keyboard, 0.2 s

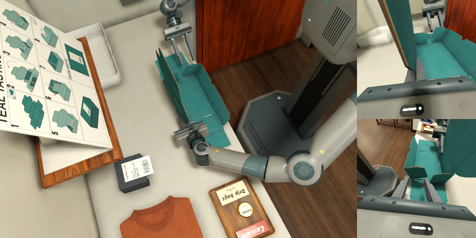R -29 1017 831, 30 60 -74, -93 0 -38, 50. L -67 1042 561, -35 35 87, 93 0 38, 3. Base. Camera 1887, -6 89 45, 100 7 0

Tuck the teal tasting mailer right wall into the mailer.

R> a10 r1 w11 z25 L> r1 s1 x3
